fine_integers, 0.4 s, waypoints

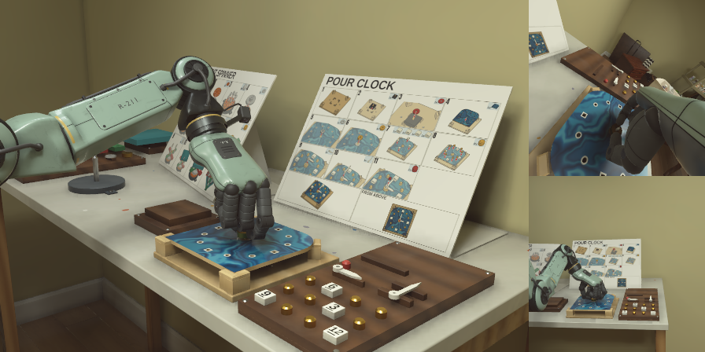R 612 108 860, 1 1 -100, 30 -96 -1, 8, tips 22 37 128, 24 74 130, 8 54 76, -13 52 68. Camera 397 -686 1164, 29 93 -24, 95 -30 0
61183,10837,86028,-30992,-4693,-179,803,2206,3674,12820,2420,7380,12986,834,5394,7615,-1336,5177,6790

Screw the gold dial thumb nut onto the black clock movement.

61133,10864,85923,-31310,-2720,-67,0,2410,4175,12620,2419,6896,12790,835,5404,7617,-1334,5114,6778
